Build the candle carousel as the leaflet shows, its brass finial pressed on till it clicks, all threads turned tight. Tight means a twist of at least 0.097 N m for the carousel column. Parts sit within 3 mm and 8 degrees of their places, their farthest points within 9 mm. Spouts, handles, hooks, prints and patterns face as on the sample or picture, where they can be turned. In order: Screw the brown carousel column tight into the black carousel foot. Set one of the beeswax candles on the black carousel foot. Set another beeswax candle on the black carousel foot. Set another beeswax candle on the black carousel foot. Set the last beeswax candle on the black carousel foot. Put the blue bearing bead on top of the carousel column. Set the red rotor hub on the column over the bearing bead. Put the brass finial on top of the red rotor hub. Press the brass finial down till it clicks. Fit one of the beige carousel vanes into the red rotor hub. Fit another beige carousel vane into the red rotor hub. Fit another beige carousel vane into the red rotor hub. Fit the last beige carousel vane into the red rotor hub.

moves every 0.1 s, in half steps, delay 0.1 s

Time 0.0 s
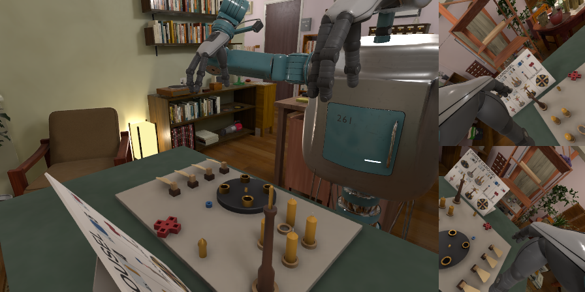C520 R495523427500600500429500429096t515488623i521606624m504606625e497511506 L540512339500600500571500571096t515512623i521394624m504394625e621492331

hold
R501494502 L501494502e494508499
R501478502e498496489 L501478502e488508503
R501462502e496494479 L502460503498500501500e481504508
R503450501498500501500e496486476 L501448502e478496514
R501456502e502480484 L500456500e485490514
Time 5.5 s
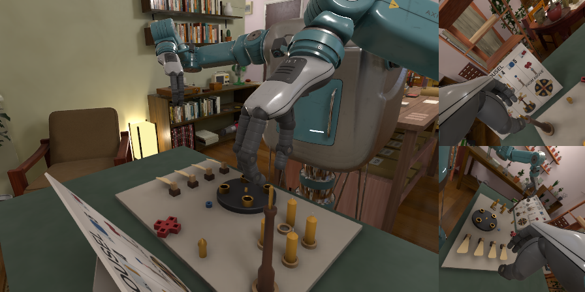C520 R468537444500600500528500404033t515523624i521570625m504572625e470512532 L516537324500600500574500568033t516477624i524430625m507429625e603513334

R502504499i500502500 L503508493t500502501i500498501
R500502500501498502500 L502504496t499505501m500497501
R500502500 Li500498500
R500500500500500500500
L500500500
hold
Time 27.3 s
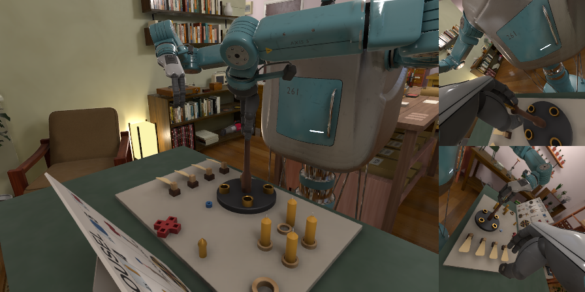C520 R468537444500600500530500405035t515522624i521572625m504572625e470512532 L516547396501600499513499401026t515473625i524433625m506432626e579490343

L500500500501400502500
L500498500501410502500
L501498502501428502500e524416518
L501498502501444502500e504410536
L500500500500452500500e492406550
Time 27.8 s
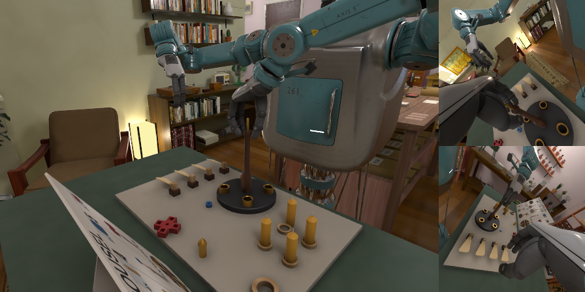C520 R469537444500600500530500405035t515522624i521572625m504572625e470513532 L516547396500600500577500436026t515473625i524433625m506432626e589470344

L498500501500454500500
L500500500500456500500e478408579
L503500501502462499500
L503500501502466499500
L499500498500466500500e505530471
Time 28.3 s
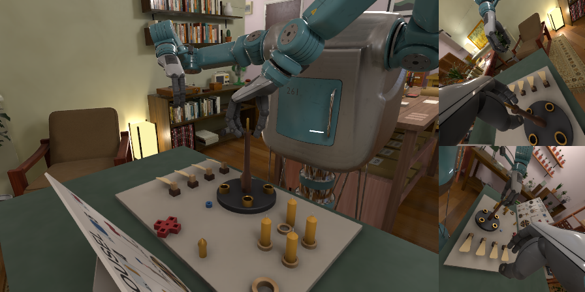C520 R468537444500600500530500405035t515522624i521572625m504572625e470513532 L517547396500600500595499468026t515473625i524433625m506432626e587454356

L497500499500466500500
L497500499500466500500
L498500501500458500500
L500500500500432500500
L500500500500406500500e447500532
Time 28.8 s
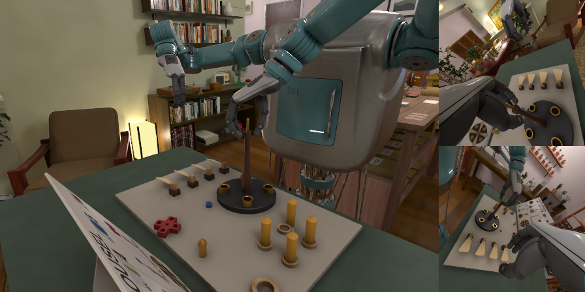C520 R469537444500600500530500405035t515522624i521572625m504572625e470513532 L516547396501600500600499509026t515473625i524433625m506432626e584460353

L498498501499394503500e432506542
L498500501498392501500
L500502500500394500500
L500500500500394500500
L500500500500394500500e437544539
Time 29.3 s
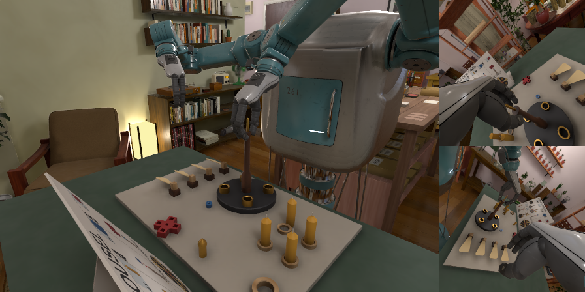C520 R468537444500600500530500405035t515522624i521572625m504572625e470513532 L516547396500600501548500588026t515473625i524433625m506432626e566462367

L501500502499400498500e443578511
L502502499499420498500e457584497
L502502499499444498500e473562499
L502500499500472500500
L500498500498492501500
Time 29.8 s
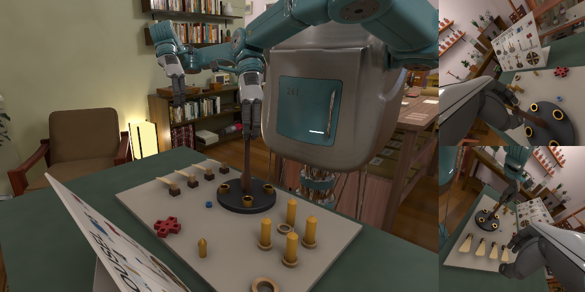C520 R468537444500600500530500405035t515522624i521572625m504572625e470513532 L516547396500600501487500599026t515473625i524433625m506432626e556478368

hold
hold
Lt500495500i500504500m500505500
L500502500t500494500i500505500m500506500e498514494
Lt500494500i500505500m500506500e499516491
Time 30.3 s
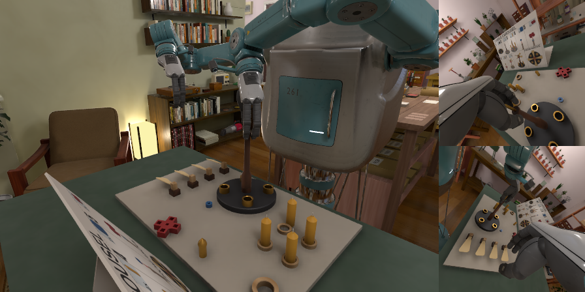C520 R468537444500600500530500405035t515522624i521572625m504572625e470513532 L516547396500600500487500599019t515470625i524436625m506436626e556479368

Lt500499500i500505500m500506500
Lt500500499i500505500m500506499
Li500506500m500506499
Li500506500m500503500
Lt501495499i500501499m500501499
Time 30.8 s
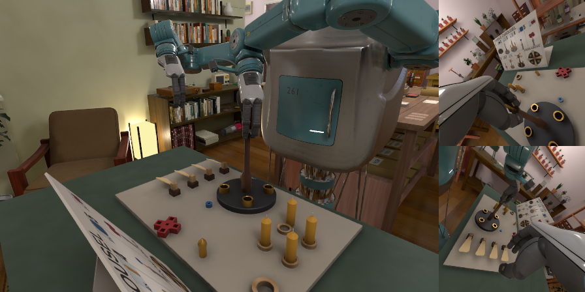C520 R468537444500600500530500405035t515522624i521572625m504572625e470513532 L516547396500600500487500599013t515471625i524443626m506443626e556480368

Lt501490498i499501498m500502498
Lt501493499i499500499m500501499
L500500500500506500500i499502499e503506493
L500500500500526500500e507510486
L499500498500550500500e521488477
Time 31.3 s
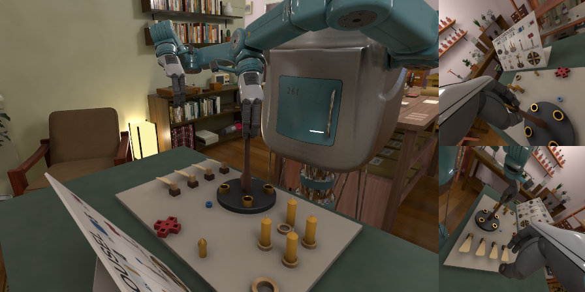C520 R468537444500600500530500405035t515522624i521572625m504572625e470513532 L516547396500600500495500600013t515469625i524441625m506442625e557481366

L499500498500578500500t500495499m500502499
L500500500500598500500
L502500499502606499500t500494498
L502500499502606499500t500493498i499504499m500503499
L500500500500606500500
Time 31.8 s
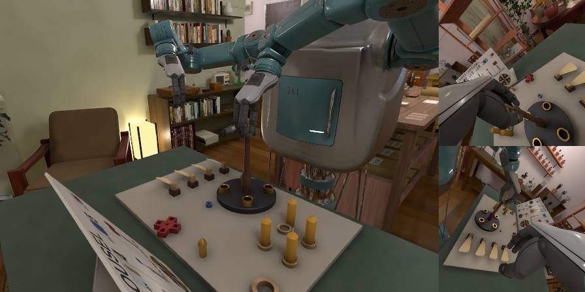C520 R468537444500600500530500405035t515522624i521572625m504572625e470513532 L516547396500600500572500569012t516469624i524441625m506442625e570478353

L500500500500606500500e584514438
L502502499500606500500
Re500502500 L502502499502602499500e575510458
L502502499502592499500
L502502499502584499500t499495499
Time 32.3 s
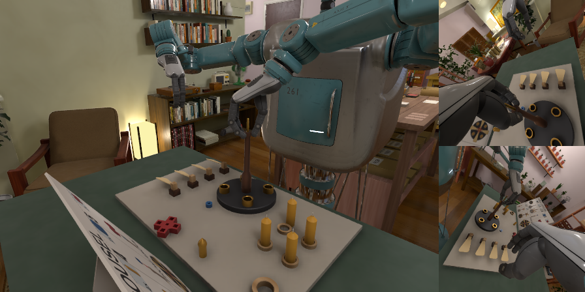C520 R468537444500600500530500405035t515522624i521572625m504572625e470513532 L516547396500600499598500482012t516468624i524440626m507442626e589480340

L502502499502578499500
L502500499502574499500
L502500499502572499500e495560489
L502500499502580499500e478592493
Re501494504 L501502497501592497500
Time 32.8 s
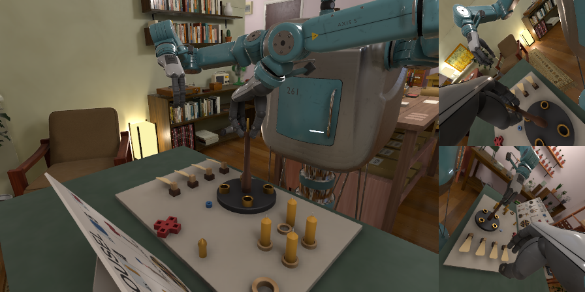C520 R468537444500600500530500405035t515522624i521572625m504572625e470513532 L516547396499600499563500422012t515468624i524440626m507441626e589492337

L502502499501600497500
L502500499501604497500
L502502499501606497500
L502502499501608497500e416510555
L502500499501608497500e421490562
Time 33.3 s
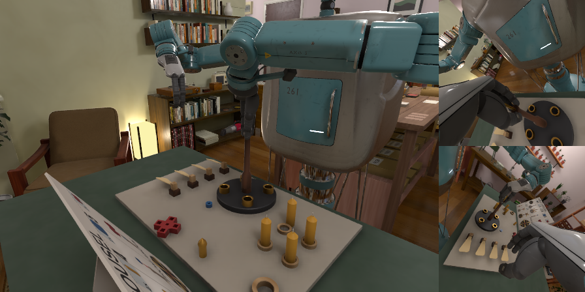C520 R468537444500600500530500405035t515522624i521572625m504572625e470512532 L516547396499600500473500404012t515468624i524440626m506441626e571501347

L502500499499606498500
L502500499500606500500e436480566
L501500497500606500500e443462566
L501500497498596501500
L501500497497574499500e473480539
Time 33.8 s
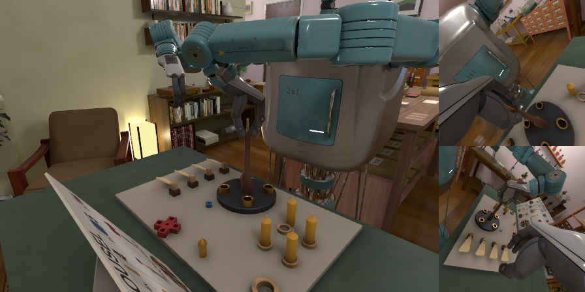C520 R468537444500600500530500405035t515522624i521572625m504572625e470512532 L516547396500600501406500466012t514468624i524441626m506442626e555496364

L501500497499546498500
L501500497500520500500
hold
hold
Lt502496499i500502499
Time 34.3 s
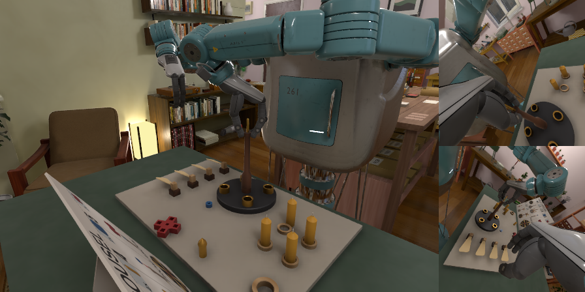C520 R468537444500600500530500405035t515522624i521572625m504572625e470512532 L516547396500600500401500487013t513469625i524442625m506442626e553494367

Lt501499500i500501500m500501500
Lt500501500i500499500m500499500
Lt500501500i500498500m500498500
Lt500502500i500498500m500498500
Lt500502500i500497500m500498500
Lt501505500i500493500m500493499
L499500503500500500500t501503500m500492499
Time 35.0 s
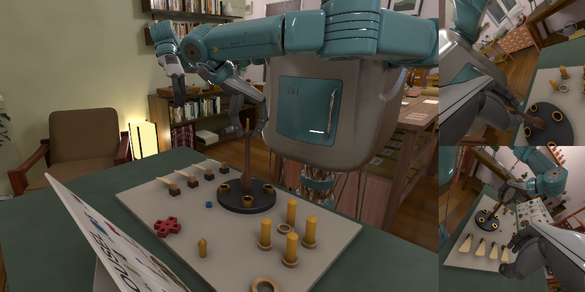C520 R469537444500600500530500405035t515522624i521572625m504572625e470512532 L516547396500600500401500487021t513473625i524437625m506437626e553494367

Lt501501500m500495500
Lm500499500
L500500500500496500500t501499500
L500500500500478500500
L500500500500456500500
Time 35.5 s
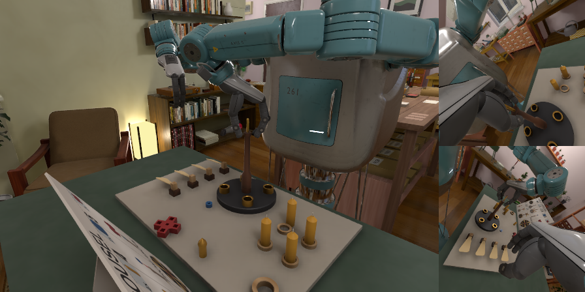C520 R468537444500600500530500405035t515522624i521572625m504572625e470512532 L516547396500600500402500481026t515474625i524433625m506432625e554494366

L500502500500428500500e526506464
L500502500500406500500
L501500497500394500500e560498434
L502498499501394502500
L500498500501394502500
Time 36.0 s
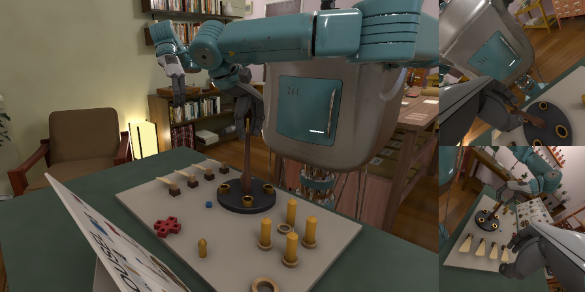C520 R468537444500600500530500405035t515522624i521572625m504572625e470512532 L516547396500600499448499414026t515473625i524433625m506432625e565495352

L500500500501394502500e582486439
L500500500500394500500
L500500500500394500500
L500500500501394502500e571448473
Re500504500 L500498500501400502500e555418493
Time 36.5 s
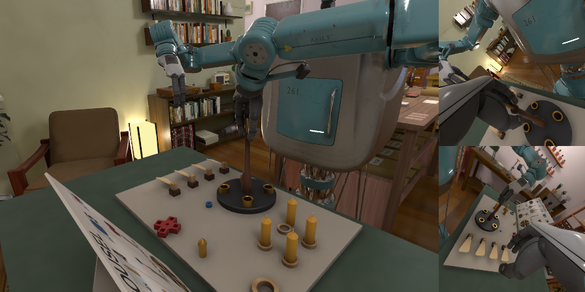C520 R469537444500600500530500405035t515522624i521572625m504572625e470512532 L516547396500600499542499409026t515473625i524433625m506432625e585488340

L501498502501418502500e534406511
L501498502501436502500
L500500500503446501500
L500500500502450499500
L501500502502448499500e493454529
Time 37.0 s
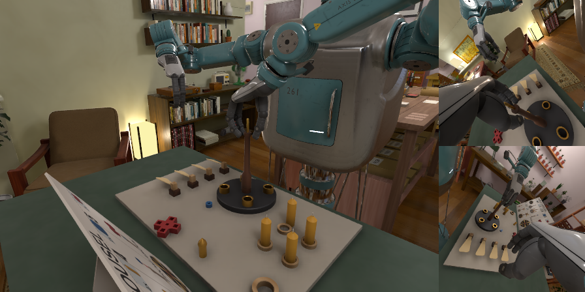C520 R469537444500600500530500405035t515522624i521572625m504572625e470512532 L516547396500600500586500450026t515473625i524433625m506432625e589465347

L501500502500446500500e497502499
L500500500500444500500e497540478
L498500497500440500500e488550479
L496500498500424500500
L498498501498406501500
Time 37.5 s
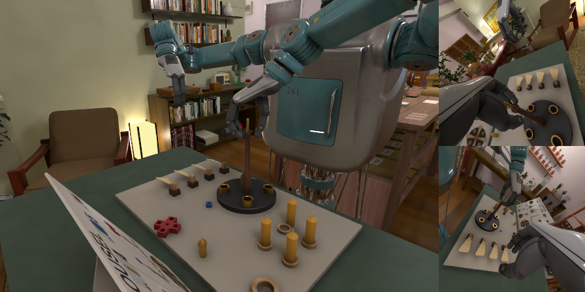C520 R469537444500600500530500405035t515522624i521572625m504572625e470512532 L517547396501600500600499503026t515473625i524433625m506433625e585471345

L499498503499396503500
L498500501499392503500e418486564
L499502498500392500500
L500500500499392498500
L501500502499392498500e435508564
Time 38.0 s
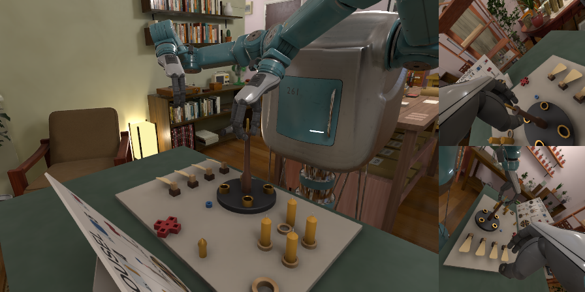C520 R468537444500600500530500405035t515522624i521572625m504572625e470512532 L516547396500600500553500585026t515473625i524433625m506433625e566470360

L501500502500396500500e443536547
L500500500500414500500e457558521
L502502499499436498500e470566505
L502502499499464498500
hold
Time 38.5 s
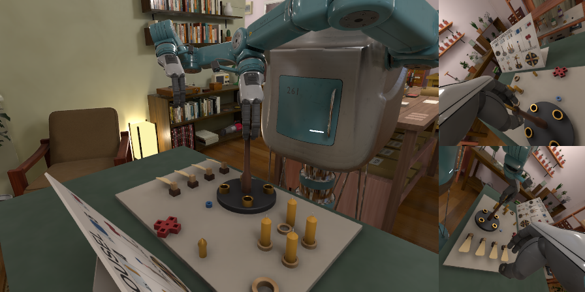C520 R469537444500600500530500405035t515522624i521572625m504572625e470512532 L517547396500600500487500599026t515473625i524433625m506433625e556482367

hold
hold
Lt500494500i500505500m500505500
hold
L500498500t500494500i500505500m500505500
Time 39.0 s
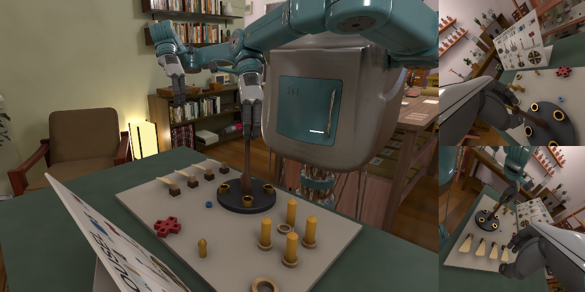C520 R468537444500600500530500405035t515522624i521572625m504572625e470512532 L516547396500600500487500599019t515470625i524436626m506436625e556482367

L500498500t500500499i500505500m500505500
Lt500500499i500505500m500505500
Li500506500m500505500
Lm500505500
Li500500499m500505500
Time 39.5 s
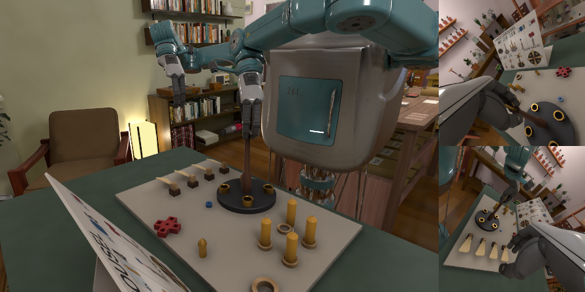C520 R469537444500600500530500405035t515522624i521572625m504572625e470512532 L516547396500600500487500599014t515471624i524443626m507443626e556482367

Lt501497499i499503499m500501499
Lt501492498i499505498m500502498
L498500501500510500500t501494499i499504499m500501498e503510491
L500500500500530500500t500495499e511504483
L500500500501556502500e525466484
L500500500501582502500e540448474
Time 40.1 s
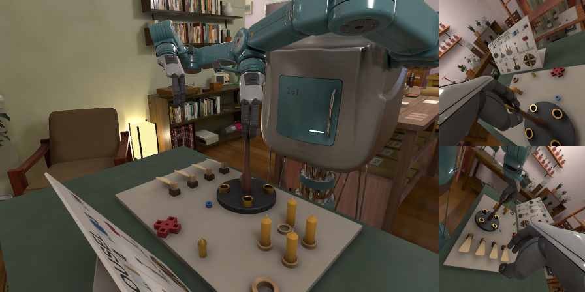C520 R468537444500600500530500405035t515522624i521572625m504572625e470512532 L516547396500600500509500600013t515470624i524443626m507443625e558480364

L500500500500600500500
L500500500499606498500t501495499m500502499
L500500500500606500500t501494499i499505499
L503500501502606499500
L503500501502606499500t500494499
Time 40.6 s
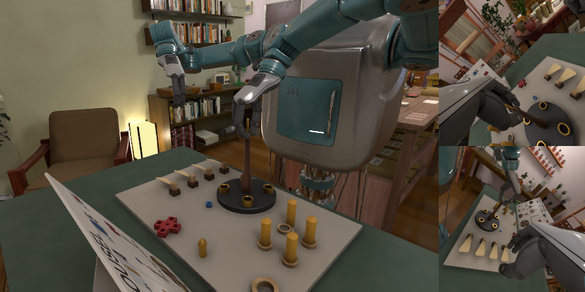C520 R468537444500600500530500405035t515522624i521572625m504572625e470512532 L516547396500600500587500550012t515469624i524442626m507443625e575477349

L503502501500608500500t500495499m499503499e585512447
L503502501500602500500
L502502499502588499500
L502502499502578499500
L502502499502574499500
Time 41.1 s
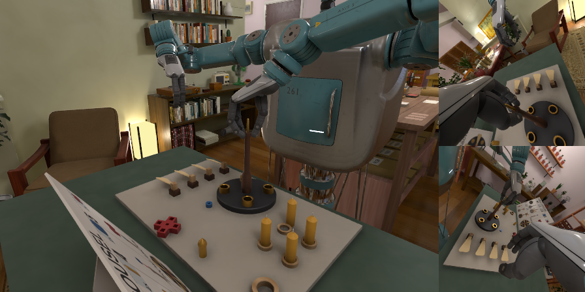C520 R468537444500600500530500405035t515522624i521572625m504572625e470512532 L516547396499600499594500465012t515469624i524441627m506442625e590479340

L502502499502572499500
L502502499502572499500e494562487
L501502497501578497500
L502502496501588497500
L502502499499596498500
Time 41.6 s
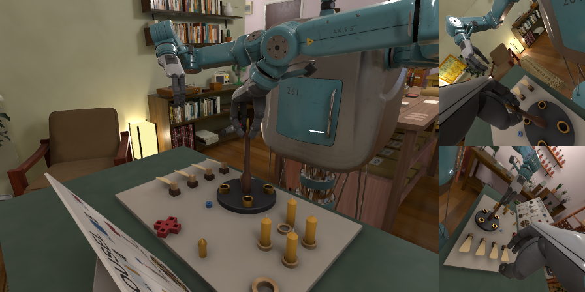C520 R468537444500600500530500405035t515522624i521572625m504572625e470512532 L516547396499600500548500412012t515468624i524441627m506442625e587493338

L503502498499602498500
L502502496501608497500e417526545
L501500497501608497500
L502500499499598498500
L502500499499578498500e445498548
